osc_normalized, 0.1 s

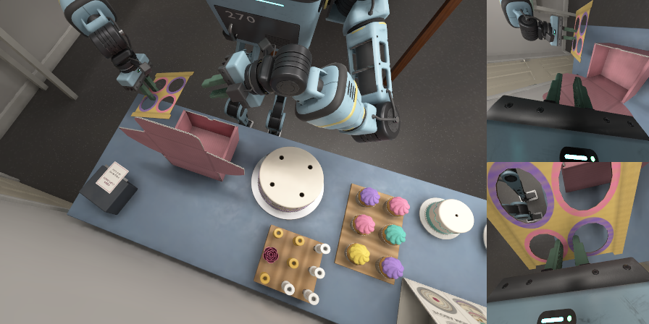R 368 -286 124, 5 27 -96, 100 2 5, 20. L 421 -13 336, 6 -84 -54, 14 54 -83, 22. Base. Camera 732 191 819, -31 -13 -94, -33 94 -2

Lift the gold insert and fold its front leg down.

[0.040, 0.047, 0.050, 0.051, -0.003, 0.001, 0.74, 0.025, -0.133, -0.008, 0.002, 0.017, 0.001, 0.59, 0.000, 0.000, 0.000]
